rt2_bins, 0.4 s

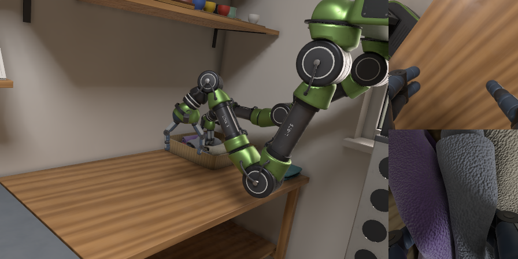R 823 -247 40, 15 -7 -99, -97 16 -16, 26, tips 0 -26 145, 12 18 146, -12 18 146. L 462 307 193, -7 0 -100, 79 61 -5, 92, tips 0 55 146, 12 -54 147, -12 -54 147. Base. Camera -292 1150 533, 63 -74 -23, -73 -67 13

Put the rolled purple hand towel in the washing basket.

0 130 125 124 128 127 129 232 128 128 128 128 128 128 128 128 128 128 128 128 128 128 128 69 128 128 128 128 128 128 128 128 128 128 128 128
